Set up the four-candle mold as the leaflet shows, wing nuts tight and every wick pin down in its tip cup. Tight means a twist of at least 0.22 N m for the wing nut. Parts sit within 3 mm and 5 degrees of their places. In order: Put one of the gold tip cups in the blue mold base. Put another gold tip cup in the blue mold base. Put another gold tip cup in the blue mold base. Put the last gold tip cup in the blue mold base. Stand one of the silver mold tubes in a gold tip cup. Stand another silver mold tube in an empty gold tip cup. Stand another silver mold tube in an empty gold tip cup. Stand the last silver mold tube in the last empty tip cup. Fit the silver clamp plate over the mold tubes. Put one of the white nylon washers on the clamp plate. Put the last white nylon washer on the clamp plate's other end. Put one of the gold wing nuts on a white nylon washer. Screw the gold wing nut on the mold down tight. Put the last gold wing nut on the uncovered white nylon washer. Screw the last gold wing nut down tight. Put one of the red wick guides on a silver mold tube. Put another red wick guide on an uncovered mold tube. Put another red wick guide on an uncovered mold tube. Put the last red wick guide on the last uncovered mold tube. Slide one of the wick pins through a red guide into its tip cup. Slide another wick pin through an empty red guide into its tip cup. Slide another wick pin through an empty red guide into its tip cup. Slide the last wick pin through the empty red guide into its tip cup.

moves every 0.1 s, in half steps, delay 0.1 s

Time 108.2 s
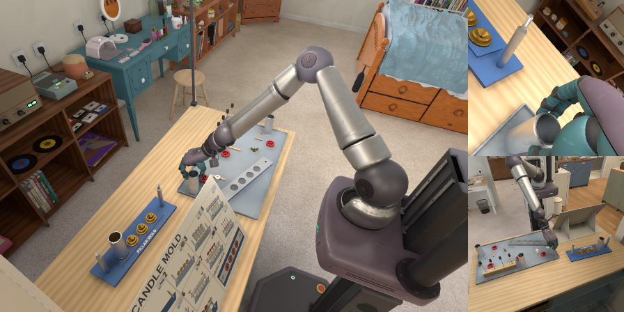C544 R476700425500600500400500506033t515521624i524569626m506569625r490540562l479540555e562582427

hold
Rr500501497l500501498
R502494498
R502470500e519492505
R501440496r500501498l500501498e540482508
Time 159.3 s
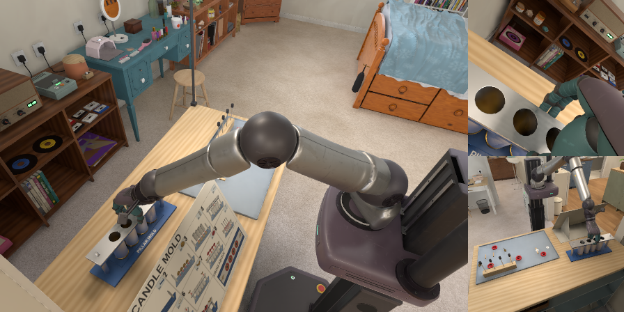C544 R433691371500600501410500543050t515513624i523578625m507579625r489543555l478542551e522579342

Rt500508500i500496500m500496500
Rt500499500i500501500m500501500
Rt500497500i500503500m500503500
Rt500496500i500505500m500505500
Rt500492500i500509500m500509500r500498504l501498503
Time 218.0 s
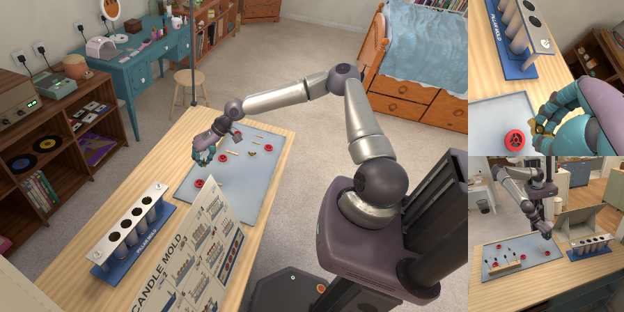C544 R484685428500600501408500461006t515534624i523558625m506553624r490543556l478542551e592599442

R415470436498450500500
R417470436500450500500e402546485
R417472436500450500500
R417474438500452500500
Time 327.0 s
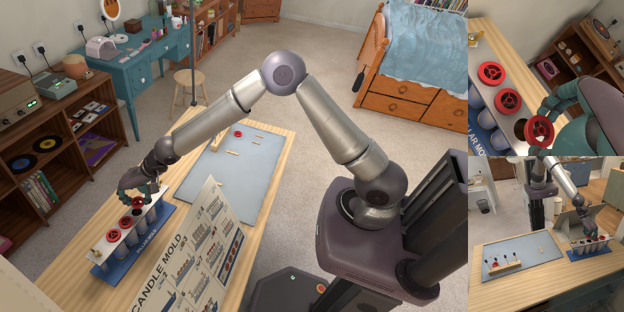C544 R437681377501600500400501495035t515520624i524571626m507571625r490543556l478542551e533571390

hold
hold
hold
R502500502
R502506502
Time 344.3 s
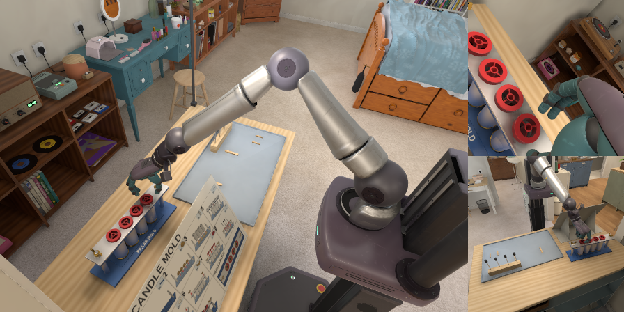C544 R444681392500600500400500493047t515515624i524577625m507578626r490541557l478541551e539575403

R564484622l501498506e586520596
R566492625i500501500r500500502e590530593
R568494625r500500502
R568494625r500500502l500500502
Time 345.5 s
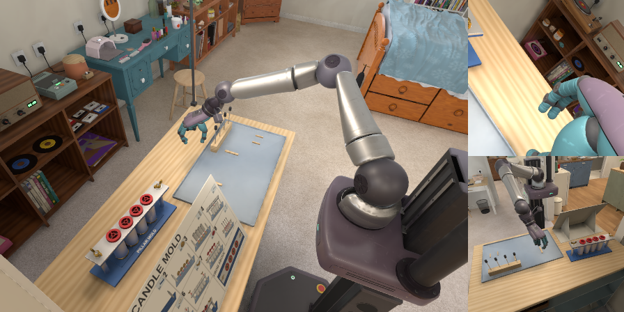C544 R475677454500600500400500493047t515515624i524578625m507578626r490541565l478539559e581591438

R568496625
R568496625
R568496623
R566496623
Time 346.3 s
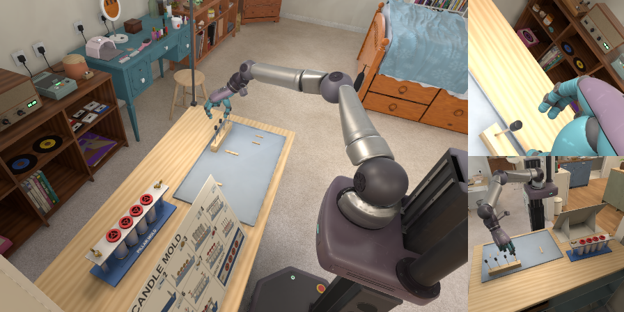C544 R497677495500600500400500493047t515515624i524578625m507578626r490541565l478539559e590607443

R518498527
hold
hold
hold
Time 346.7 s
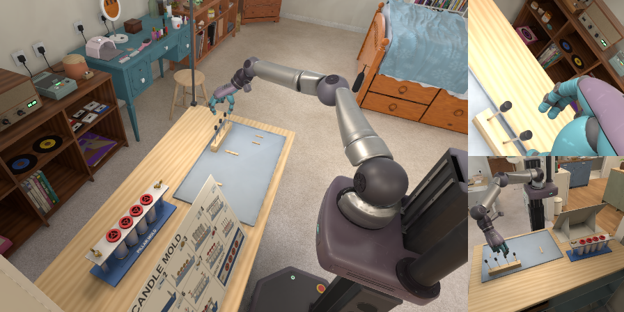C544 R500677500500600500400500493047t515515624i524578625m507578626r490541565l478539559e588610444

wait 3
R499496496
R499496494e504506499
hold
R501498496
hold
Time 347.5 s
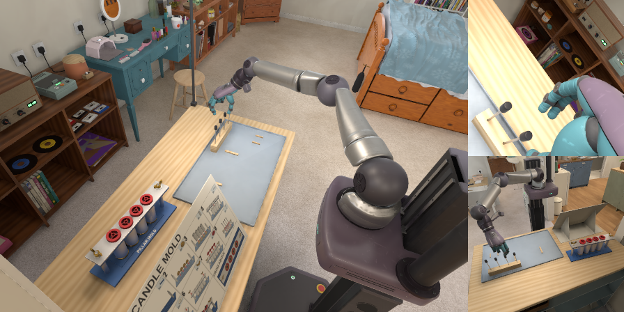C544 R499677500500600500400500493047t515515624i524578625m507578626r490541565l478539559e588610444

hold
R500522500t500506500i499495500m500493499
R498546502t500512500i499489500m500487499
R498562502t500512500i500489500m500488500
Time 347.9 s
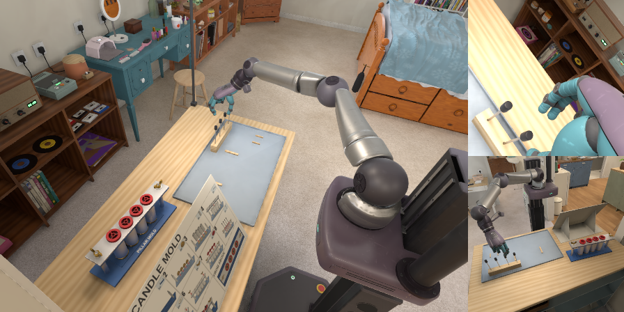C544 R499680500500600500400500493037t515520624i523573625m507572625r490541565l478539559e587613444

R500558500t500501500i500501500m499500500
R502540498t500505499i500499500m500498500r500500499l501500499
Rt500503500i500496500m500498500r500500501l501500500
Rt500503500i500496500
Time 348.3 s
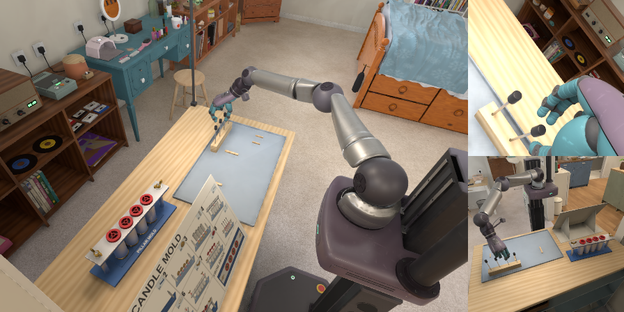C544 R499687501500600500400500493027t515526624i524570625m506567625r490541565l479539559e586617444

Rt500502500i500496500l500500501
Rt500503500i500499500m500498500r500500499
Rt500499500i500501500m500499500r500499500
Rt500501500i500499500m500499500r500500499l500500499
Rt499504500i500496500m500495500r500500501l501500500
Rt500504500
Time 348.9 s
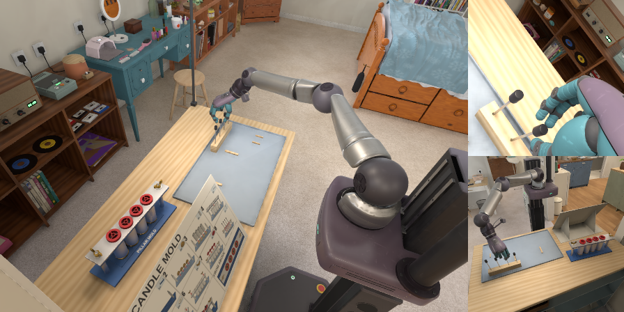C544 R499688501500600500400500493020t515529624i524565625m506564625r490540566l478539559e586617444

Rt500504500i500496500m500495500
Rt500504500i500496500m500495500
Ri500496500m500495500
Rt500504500i500495500m500495500
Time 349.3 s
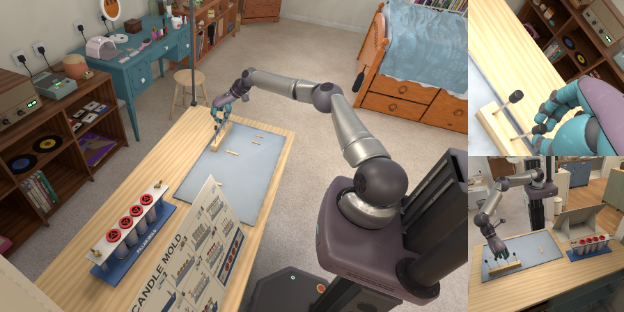C544 R499688501500600500400500493009t515534624i524560625m506557625r490540566l479539560e586617444

Rt500501500i500499500m500499500
Rt500503499m500500499r500500498l500500499
Rr500500497l500500498
hold
Rt500502499m500499499l500500498
hold
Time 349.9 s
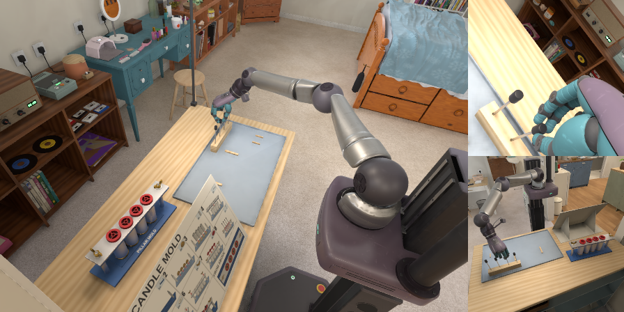C544 R499688501500600500400500493007t515535624i524559626m506556625r490540564l479539558e586617444

hold
hold
R502466498
R502432498
R502394498
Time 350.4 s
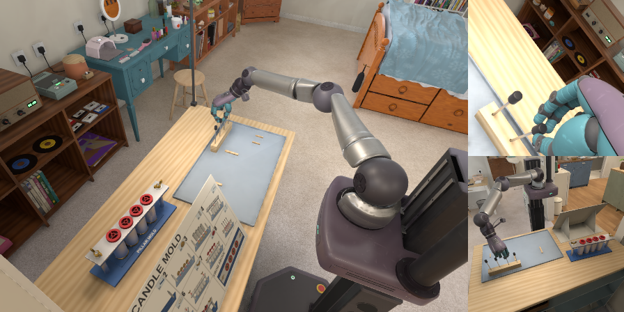C544 R499686501500600500400500493008t515535624i524559626m506556625r490540564l479539557e586617444

R501372496
R499360494e503436491
R496358486e500434488
R482374462
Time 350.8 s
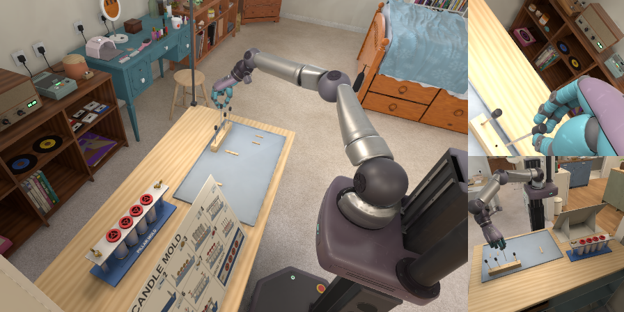C544 R499665500500600500400500493008t515535624i524559626m506556625r490540564l479539557e587606443

R465392433
R450424403
R440452386
R436478376e501446482
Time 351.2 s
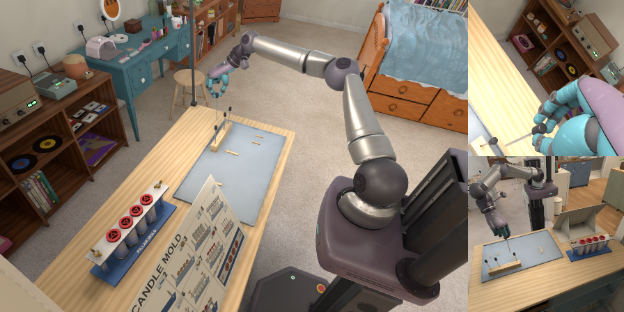C544 R493648490500600500400500493007t515535624i524559626m506556625r490540564l479539557e589594440

R433490373e493456483
R431496373e485460482
R431498371e475460480
R431500371e466460475
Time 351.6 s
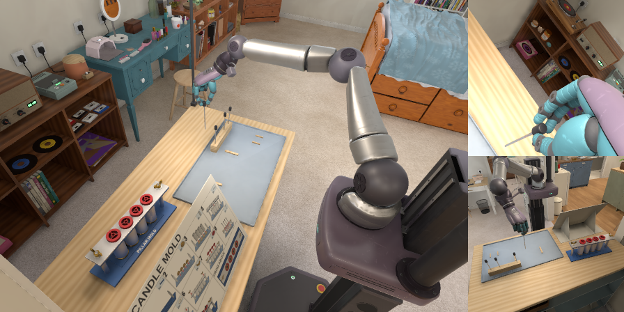C544 R481647469500600500400500493007t515535624i524559626m506556625r490540564l479539557e588585437

R433500371e459460472
R431498371e453462469
R431498371
R431500373
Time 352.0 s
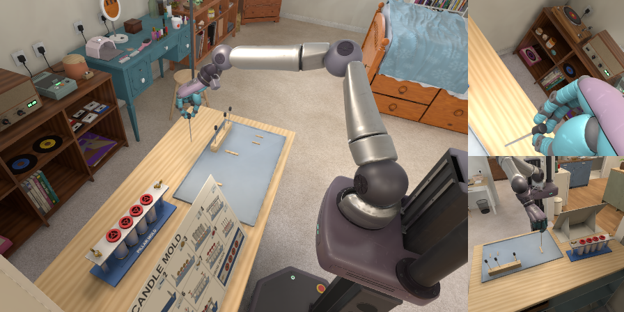C544 R469647448500600500400500493007t515535624i524559626m506556625r490540564l479539557e582578433

R431498373
R433500373
R433498373e430474452
R433498371e427480451
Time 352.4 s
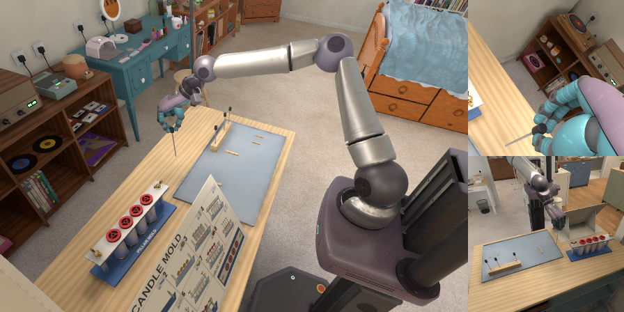C544 R458647428500600500400500493007t515535624i524559626m506556625r490540564l479539557e571572426

R431498373
R431498373
R431498373
R431500373
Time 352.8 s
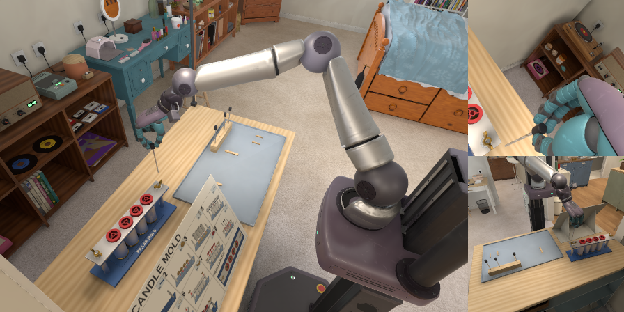C544 R446647407500600500400500493007t515535624i524559626m506556625r490540564l479539557e559569417

R431498373
R432498375e424508431
R434498375e424514431
R434500375e426520427
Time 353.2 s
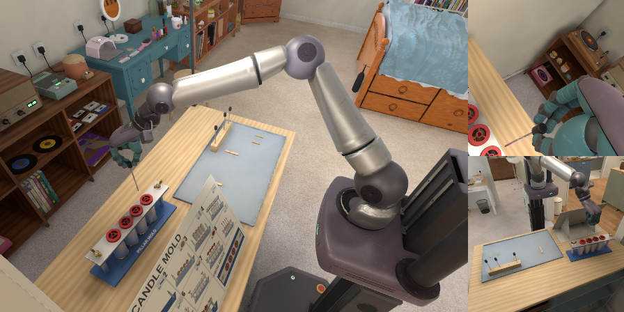C544 R432647383500600500400500493007t515535624i524559626m506556625r490540564l479539557e543569402

R434500377e427524422
R442500388e434528427
R451498407
R470498440
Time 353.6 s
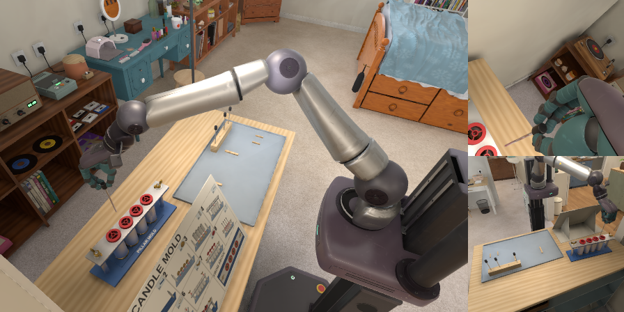C544 R423648366500600500400500493007t515535624i524559626m506556625r490540564l479539557e534572393

hold
hold
hold
hold
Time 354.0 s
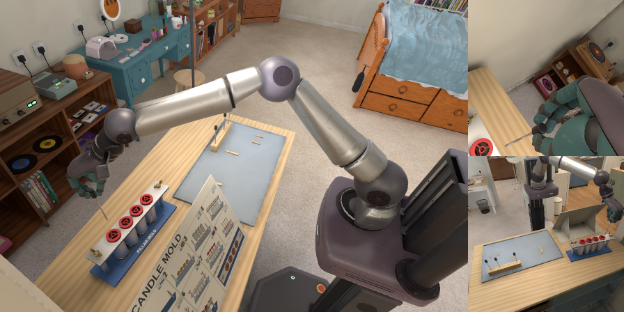C544 R420648360500600500400500493007t515535624i524559626m506556625r490540564l479539557e530574388

hold
hold
R505498503
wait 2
R505498503
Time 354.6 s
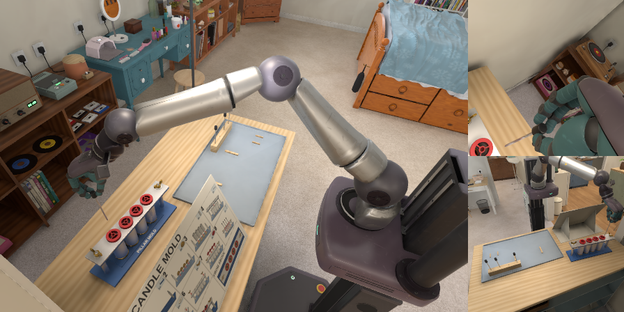C544 R420648360500600500400500493007t515535624i524559626m506556625r490540564l479539557e530574388

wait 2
R514510484
R525522468
R530532459
R527534463
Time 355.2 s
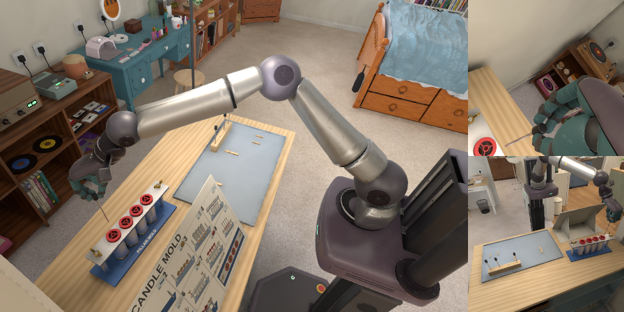C544 R421649358500600500400500493007t515535624i524559626m506556625r490540564l479539557e531573387

R517528477
R511520490
R506514497
R504514499
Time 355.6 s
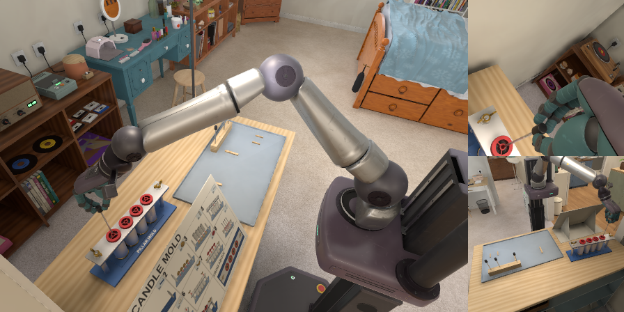C544 R424654353500600500400500493007t515535624i524559626m506556625r490540564l479539557e531571385

R504510499
hold
hold
R502498502
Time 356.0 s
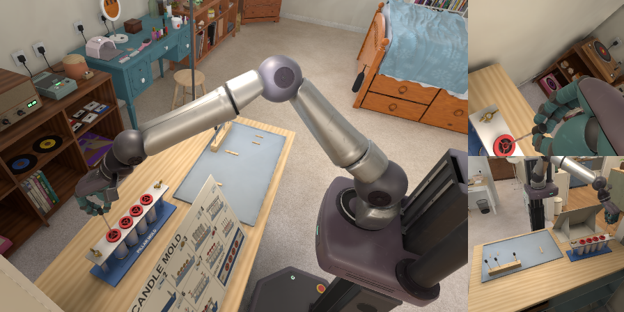C544 R424657353500600500400500493007t515535624i524559626m506556625r490540564l479539557e530572384

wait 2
R504506501
R507516503
R507532503498500502500
R507542505499500504500
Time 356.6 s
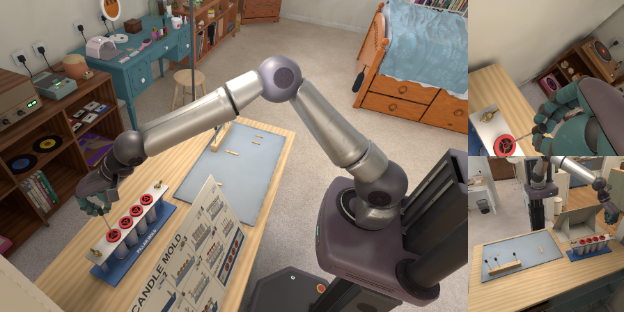C544 R425658353500600500400500493007t515535624i524559626m506556625r490540564l479539557e530572384

R507554505499500504500
R509562503499500504500
R507566503e482526499
R506566501498500502500
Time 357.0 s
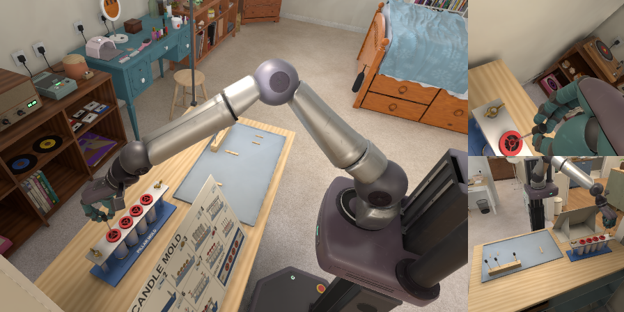C544 R425666354498600499400498493007t515535624i524559626m506556625r490540564l479539557e528574384

R504564501
R504556501
R504546501
R504536501
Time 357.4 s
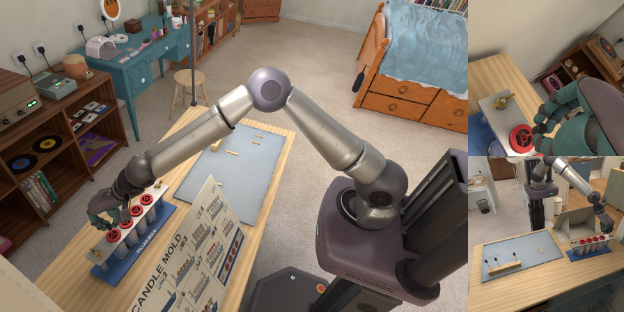C544 R425677354497600499400497493007t515535624i524559626m506556625r490540564l479539557e525578383

R502530502
R502524502
R502518502
R504514501
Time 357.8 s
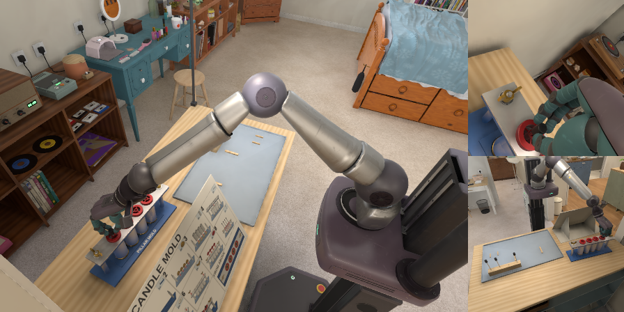C544 R425683354497600499400497493007t515535624i524559626m506556625r490540564l479539557e523581382

hold
hold
R502500502
hold
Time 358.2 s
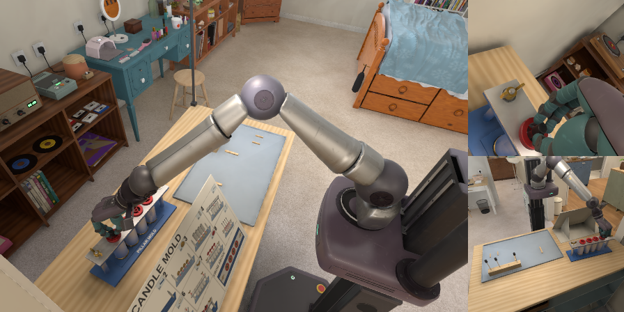C544 R425685354497600499400497493007t515535624i524559626m506556625r490540564l479539557e523582381

hold
hold
Rt500501500
Rt501500500i500499500m500499500
Rt500498500i500502500m500502500
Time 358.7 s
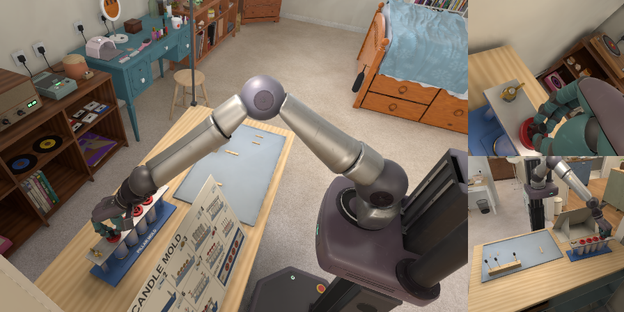C544 R425685354497600499400497493008t515535624i524559626m506556625r490540564l479539557e523582381

Rt500496500i500505500m500505500
Rt500496500
Rt500498500m500506500r500500501l500500501
Rt500499500l500500502
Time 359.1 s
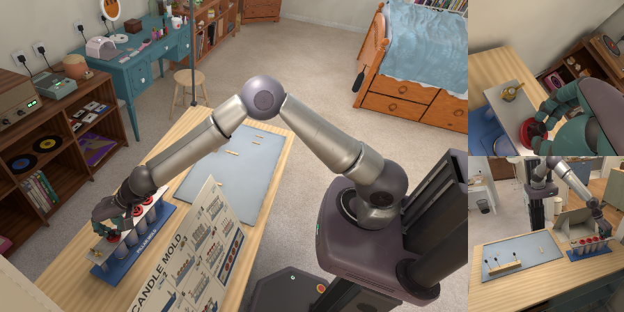C544 R425685354497600499400497493016t515531624i524564626m506560625r490540564l479539557e523582381

Rr500500502
hold
Rt500499500
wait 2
R504466501l501500501
R507440507
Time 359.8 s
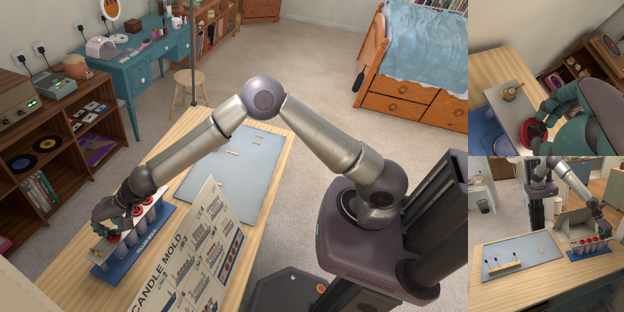C544 R425685354497600499400497493019t515530624i524564626m507564625r490540565l478539559e523582381

R525432541500498500500
R545450580
R558470610500496498500m500501500e559478594
R564486624e563490603
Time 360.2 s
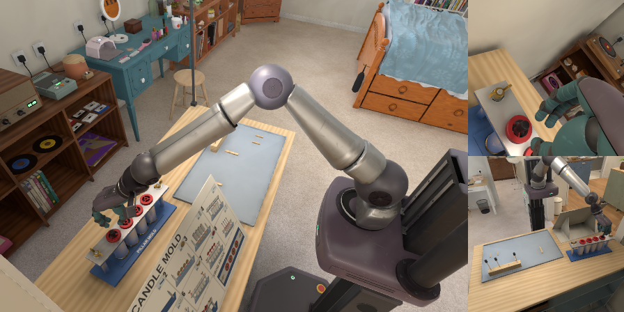C544 R429676362497600499400497492019t515530624i524564626m507564625r490540566l479539560e530575390

R566494625500496500500e567500607
R569498627500496500500
R569500627
R569500627500496498500
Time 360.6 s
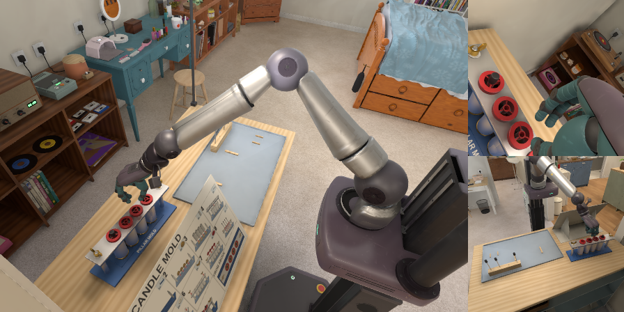C544 R439675380497600499401497490019t515530624i524564626m507565625r490540566l479539560e539574403

R569500627
R569500627500496498500
R569502627500496500500e591546591
R568502625500496500500e594552584
